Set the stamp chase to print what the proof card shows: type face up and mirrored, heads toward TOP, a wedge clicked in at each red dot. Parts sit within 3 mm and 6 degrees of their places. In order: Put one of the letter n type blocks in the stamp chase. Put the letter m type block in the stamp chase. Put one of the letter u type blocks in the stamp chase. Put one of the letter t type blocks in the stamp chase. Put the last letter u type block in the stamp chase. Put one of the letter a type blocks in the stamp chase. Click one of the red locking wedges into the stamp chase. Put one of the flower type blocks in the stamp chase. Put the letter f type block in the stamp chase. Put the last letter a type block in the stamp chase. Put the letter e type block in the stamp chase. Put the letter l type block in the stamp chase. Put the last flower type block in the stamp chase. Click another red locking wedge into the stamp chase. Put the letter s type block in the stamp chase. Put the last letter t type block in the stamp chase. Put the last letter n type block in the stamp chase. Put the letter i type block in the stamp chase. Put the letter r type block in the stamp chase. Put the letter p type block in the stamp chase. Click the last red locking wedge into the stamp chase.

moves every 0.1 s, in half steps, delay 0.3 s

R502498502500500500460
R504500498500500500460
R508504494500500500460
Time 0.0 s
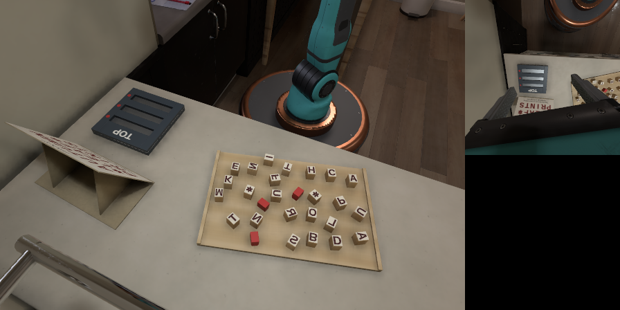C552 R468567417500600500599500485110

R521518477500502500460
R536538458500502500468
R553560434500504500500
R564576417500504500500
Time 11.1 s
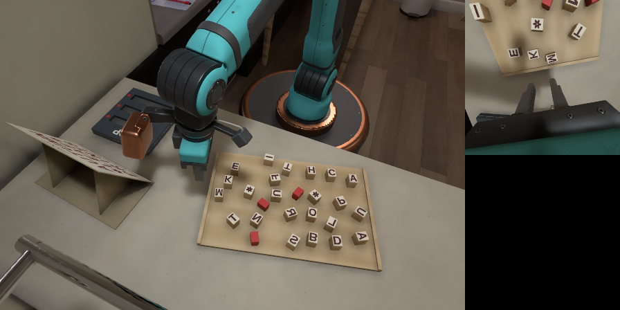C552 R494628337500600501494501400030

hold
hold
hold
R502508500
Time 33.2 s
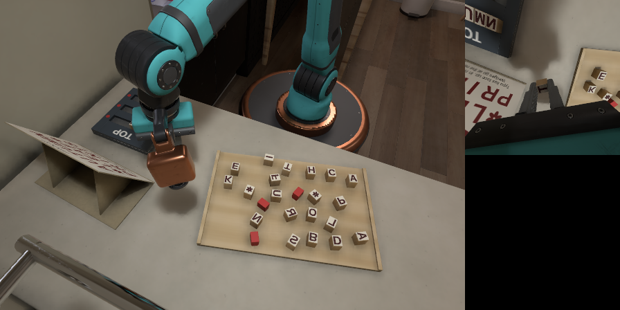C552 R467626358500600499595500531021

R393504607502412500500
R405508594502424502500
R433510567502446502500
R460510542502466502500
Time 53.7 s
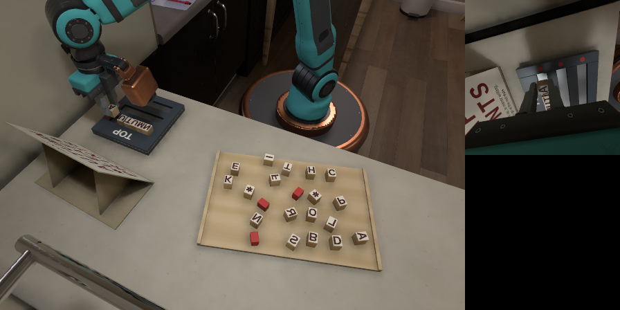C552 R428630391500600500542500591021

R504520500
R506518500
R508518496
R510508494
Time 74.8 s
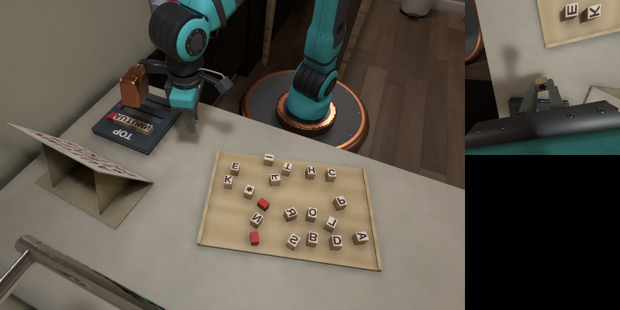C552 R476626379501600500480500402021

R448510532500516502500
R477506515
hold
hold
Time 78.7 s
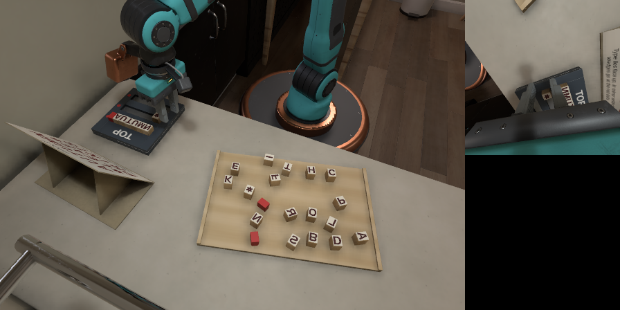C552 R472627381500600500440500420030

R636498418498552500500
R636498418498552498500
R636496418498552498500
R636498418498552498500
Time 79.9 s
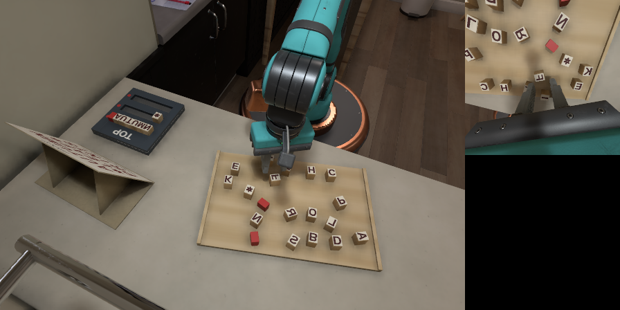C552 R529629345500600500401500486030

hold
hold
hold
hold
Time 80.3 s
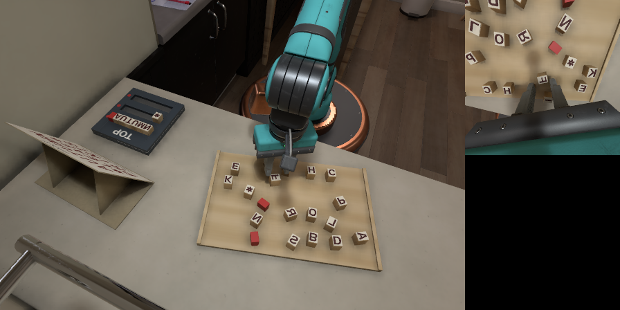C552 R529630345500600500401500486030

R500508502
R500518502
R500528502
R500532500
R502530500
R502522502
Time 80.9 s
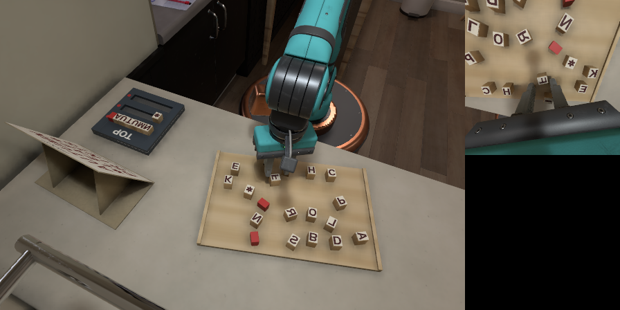C552 R529632345500600500401500486030

R502512502
R500504502500502500470
hold
hold
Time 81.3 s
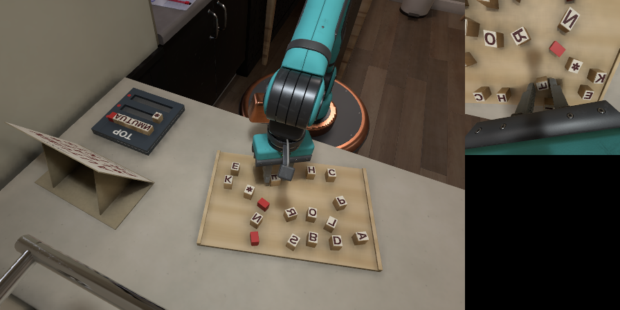C552 R529637345500600500401500486030

hold
hold
R502490502
R502482502
R502468502
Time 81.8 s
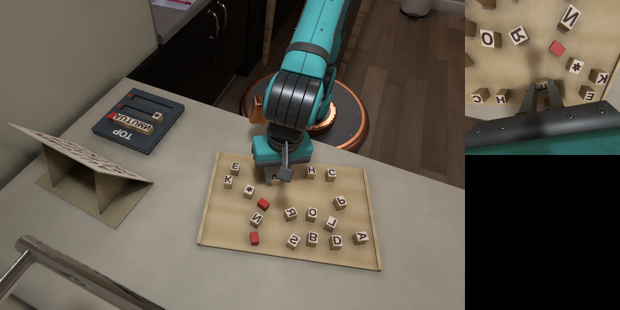C552 R529637345500600500401500487021

R500460502
R494454506500496500500
R483454511500492500500
R457460528500484500500
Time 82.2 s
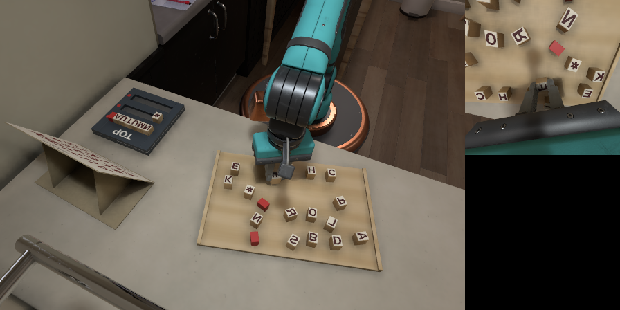C552 R529632345500600500401500487021

R428470547500474500500
R399482565500462500500
R380490576500456500500
R368496584500452502500
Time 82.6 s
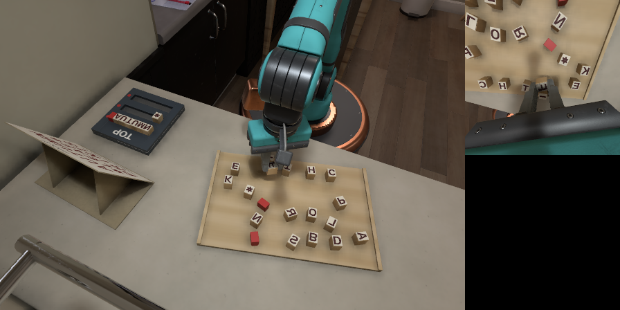C552 R521626350501600500403501476021

R364498588500450502500
R364498588500450502500
R364498588500450502500
R364498588500450502500
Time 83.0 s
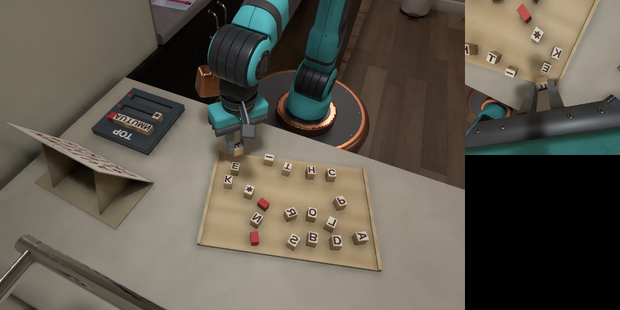C552 R502626361501600500412501453021

R364498588500450504500
R364498588502450504500
R366500586502450504500
R376504580502454502500
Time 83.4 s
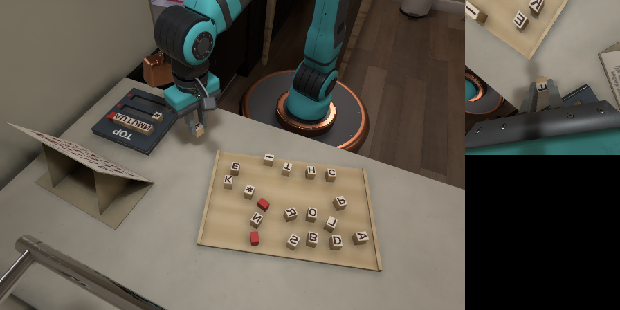C552 R479626376501600499429500429021

R391508569500460502500
R422510550500472502500
R452510532500482502500
R479506515
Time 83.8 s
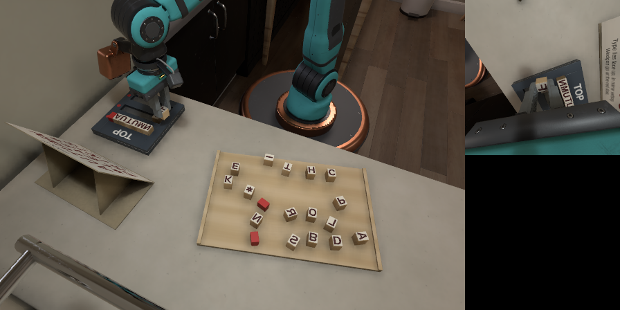C552 R457627389501600500451500413021

hold
hold
hold
hold
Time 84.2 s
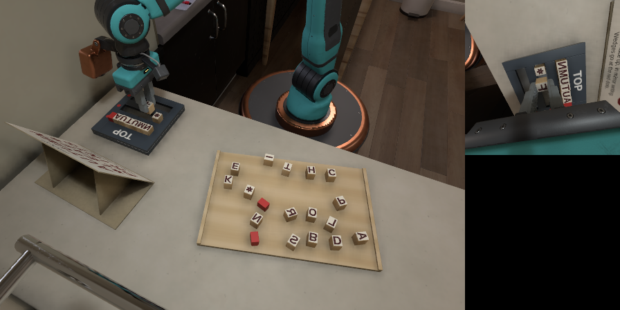C552 R451628393500600500458500409021

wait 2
R502504500
R502510500
R502518500
R502522502
R502524502
R502522502
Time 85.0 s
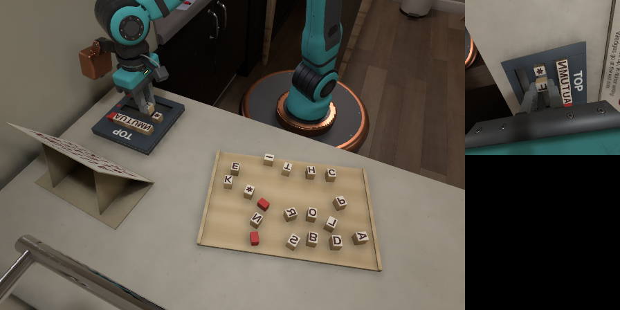C552 R451630393500600500458500409021

R504518500
R506514500
R508506498
R508502498
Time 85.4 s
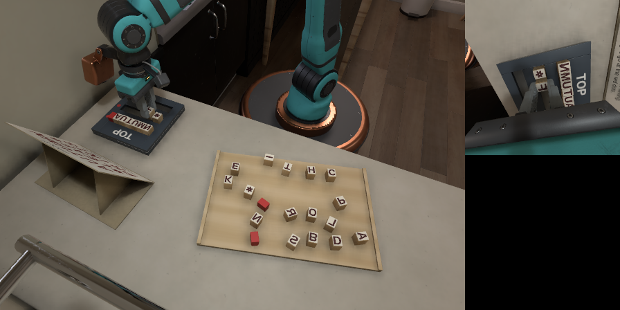C552 R451634393500600500458500409021

hold
hold
hold
R502498500500500500514
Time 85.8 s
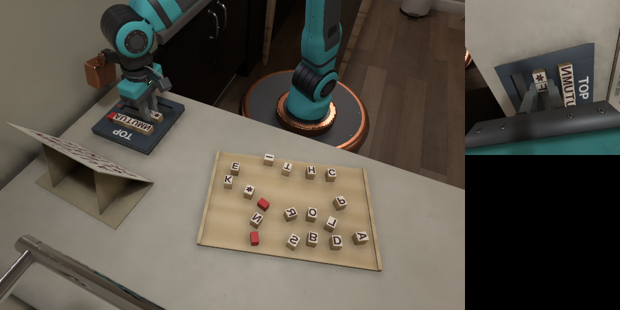C552 R452636393500600500458500409021

R502498500500500500509
hold
hold
R502496502
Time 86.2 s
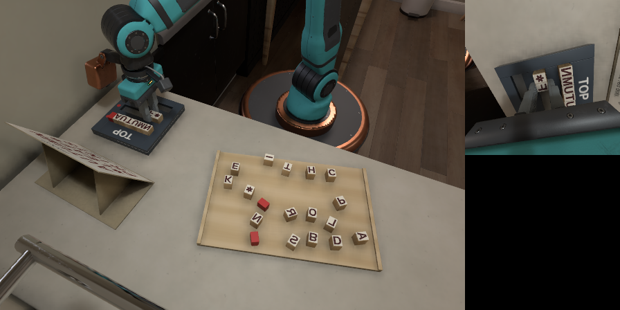C552 R452636393500600500458500409035

R502488502
R502478502
R506466500500498500500
R512456495500494500500
R533456480500484500500
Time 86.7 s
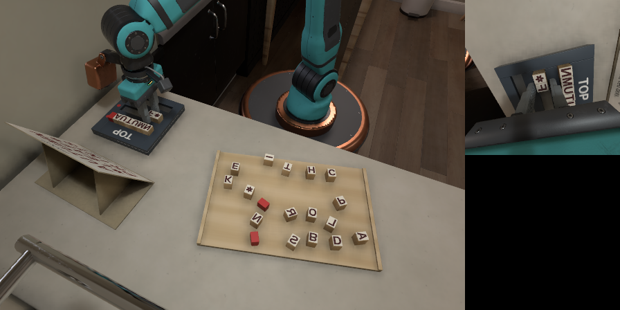C552 R452635393500600500458500409030

R556460463500472500500
R587474440500456500500
R610486425500444500500
R626494414500436500500
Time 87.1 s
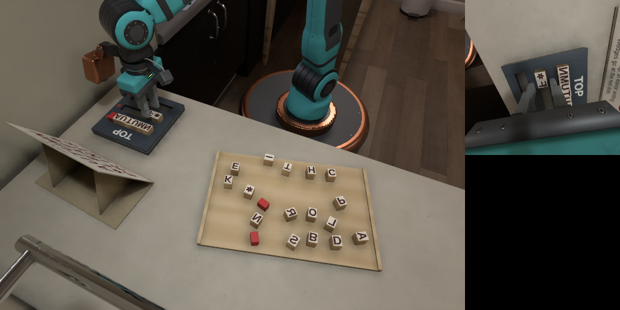C552 R455629391500600500463500407030

R632496410498434500500
R634496410498432498500
R634498410498432498500
R634498410500432498500
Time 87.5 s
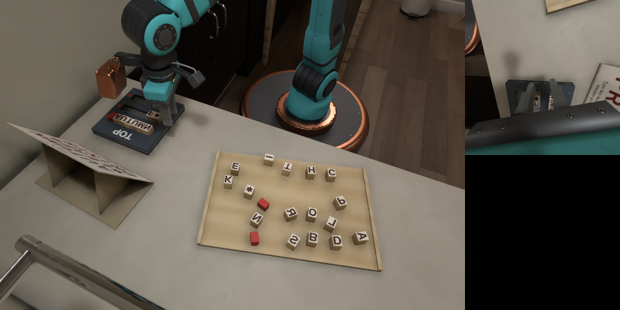C552 R473627378500600501494501400030

R634498408498432500500
R634498408498432500500
R634498408498432498500
R634498408500432498500
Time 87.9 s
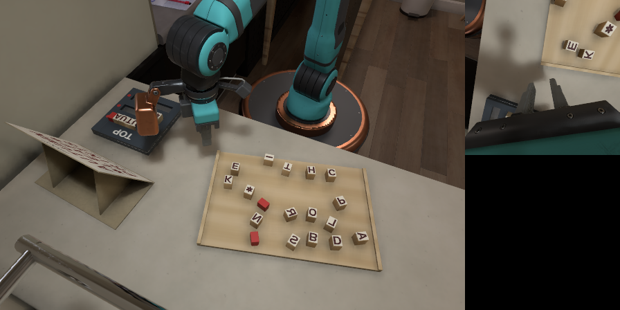C552 R498627360500600501538501408030

R634498408500432498500
R634498408498432498500
R634498408498432498500
R634498408498432498500
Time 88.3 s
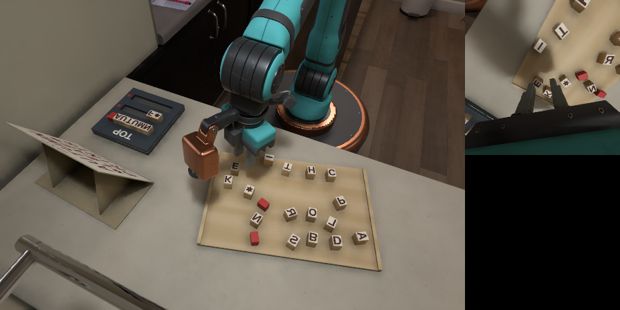C552 R517627346499600501568501427030

R634498408500432498500
R634498408498432498500
R633500408498432498500
R622504416498438498500
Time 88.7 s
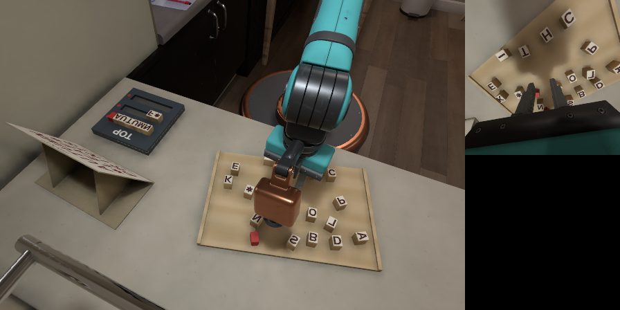C552 R539627331499600501591501459030

R608512427500446498500
R577514448500462498500
R548514468500476498500
R521508485498488498500
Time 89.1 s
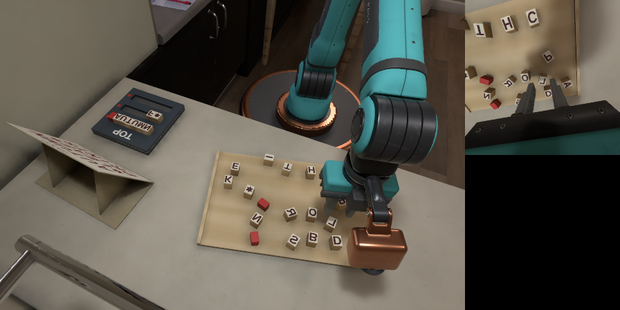C552 R563627314499600500600501500030

hold
hold
hold
hold
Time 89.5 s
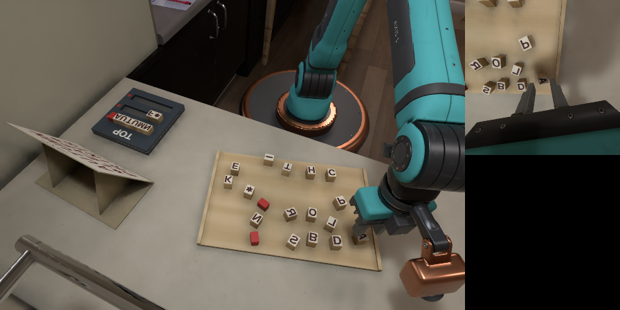C552 R569630310500600500599500511030

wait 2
R500508502500498500500
R500518502
R500528502
R500532502500498500500
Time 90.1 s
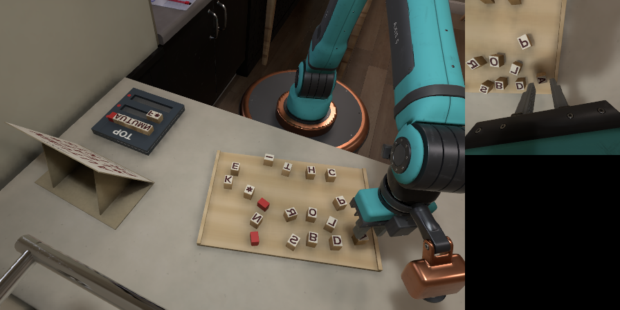C552 R569630310500600500599500512030

R500528502
R500522502
R500512502
R500506502500500500470
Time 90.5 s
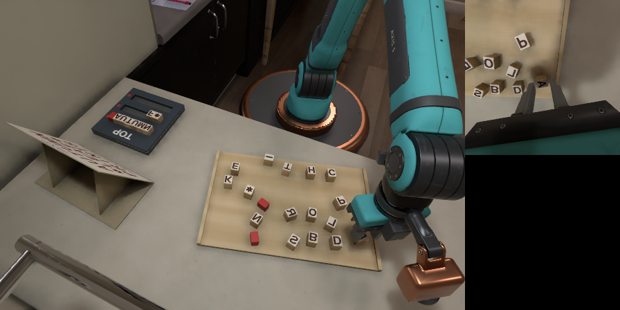C552 R569636310500600500599500513030

R500500502
hold
hold
R500496502
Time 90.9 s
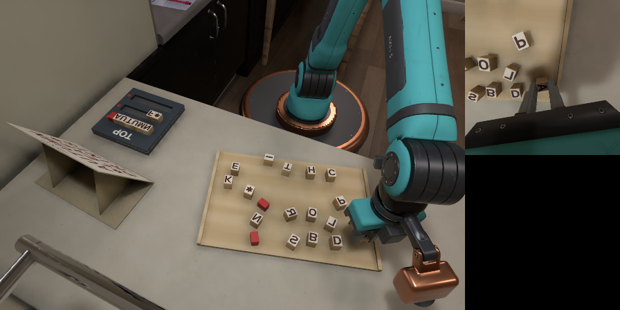C552 R569637310500600500599500513021

R500490502
R500482502
R500470502
R500460502
R494452506500504500500
R483452513500508500500
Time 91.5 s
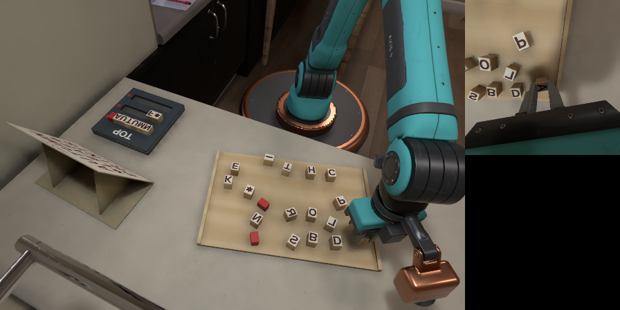C552 R569636310500600500599500513021

R456460532500522500500
R428472551500536500500
R399482571500550500500
R380490584500558502500
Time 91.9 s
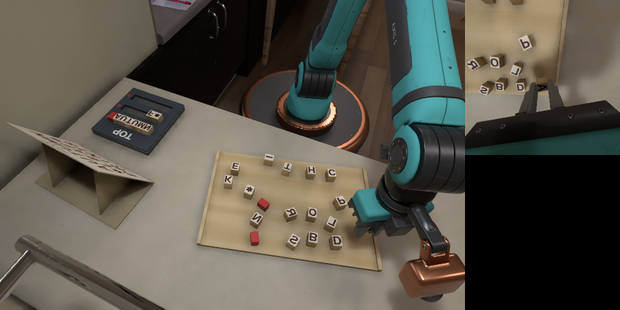C552 R568629311500600500599500510021

R369496592500564502500
R365496596500566502500
R365498596500568502500
R365498596502568502500
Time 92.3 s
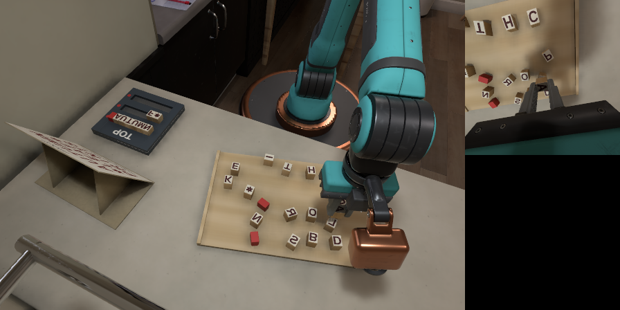C552 R548626324501600500597499476021

R365498596502566502500
R365498596502566502500
R365498596502566502500
R365498594502568502500
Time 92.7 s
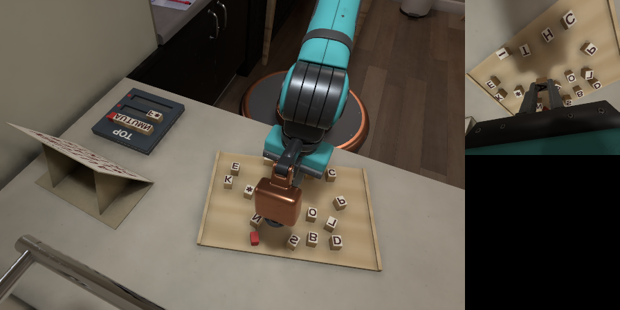C552 R528626338501600500583499444021

R367498596502568502500
R367498596502566502500
R367498596502566502500
R365498594502566502500
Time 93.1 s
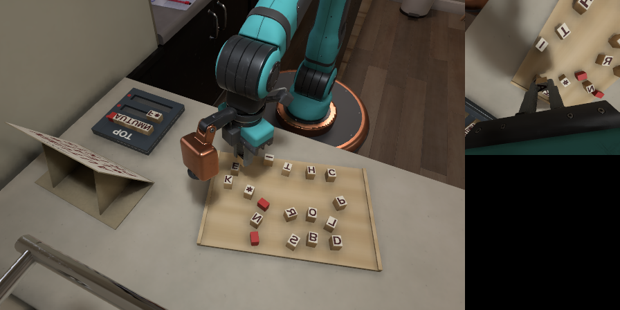C552 R505626354501600500555499417021

R365498594502568502500
R365498596502568502500
R365498596502568502500
R367498594502566502500
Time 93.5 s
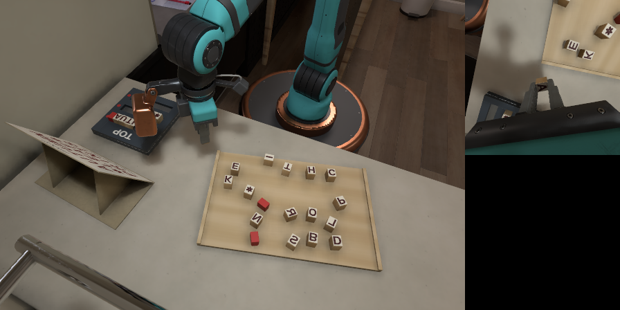C552 R483626370501600500519500402021

R378504586502560502500
R394508577502552502500
R423510554500538502500
R452510534500524502500
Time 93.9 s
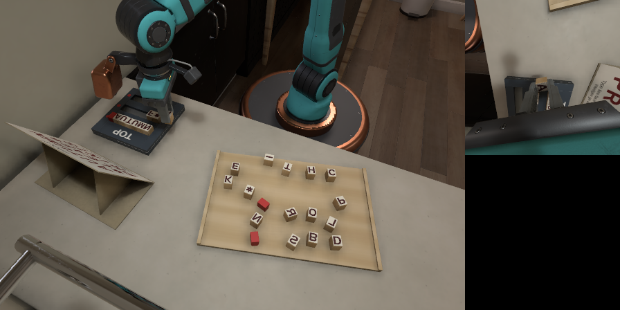C552 R460626386501600500479500402021

R477506517
hold
hold
hold
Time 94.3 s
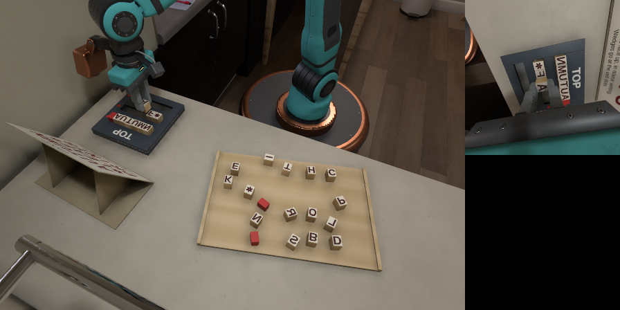C552 R447628395501600500459500409021

R502498500
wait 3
R502504502
R502510500
R502518500
R502524500
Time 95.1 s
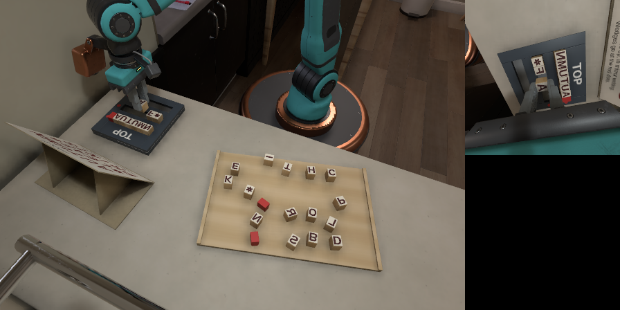C552 R447629395500600500458500409021

R502524502
R502522502
R504516500
R506514498
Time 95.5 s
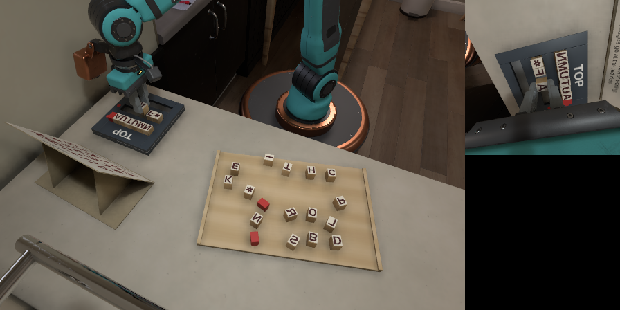C552 R447632395500600500458500409021

R508508498
R508504498
hold
hold
